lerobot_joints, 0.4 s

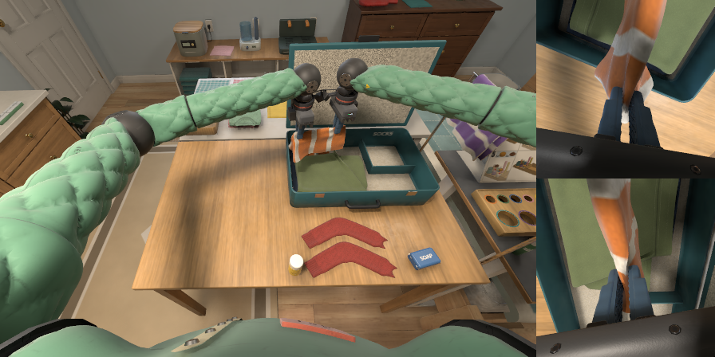R joints 76 47 -86 97 -101 85 129, 805 -271 1047, 0 1 -100, 98 21 0, 9. L joints 68 15 -78 88 69 -94 -8, 777 -131 1048, 0 0 -100, -98 -20 0, 9. Torso joints 866. Base. Head 0 52. Camera 134 -30 1620, 61 2 -79, 0 -100 -2
{"right_j1.pos": 75.6, "right_j2.pos": 46.7, "right_j3.pos": -86.5, "right_j4.pos": 97.2, "right_j5.pos": -101.2, "right_j6.pos": 84.7, "right_j7.pos": 129.0, "right_grip.pos": 8, "left_j1.pos": 68.5, "left_j2.pos": 15.1, "left_j3.pos": -77.9, "left_j4.pos": 88.4, "left_j5.pos": 69.0, "left_j6.pos": -94.4, "left_j7.pos": -8.3, "left_grip.pos": 9, "t1.pos": 866.3, "forward.pos": 0.0, "left.pos": 0.0, "turn_left.pos": 0.0, "pan.pos": 0.1, "tilt.pos": 52.0}

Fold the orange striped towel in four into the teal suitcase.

{"right_j1.pos": 75.7, "right_j2.pos": 47.5, "right_j3.pos": -86.2, "right_j4.pos": 92.7, "right_j5.pos": -101.2, "right_j6.pos": 84.4, "right_j7.pos": 131.5, "right_grip.pos": 4, "left_j1.pos": 70.2, "left_j2.pos": 9.4, "left_j3.pos": -78.4, "left_j4.pos": 78.1, "left_j5.pos": 69.1, "left_j6.pos": -92.2, "left_j7.pos": -19.8, "left_grip.pos": 6, "t1.pos": 866.2, "forward.pos": 0.1, "left.pos": 0.0, "turn_left.pos": 0.0, "pan.pos": 0.0, "tilt.pos": 52.0}
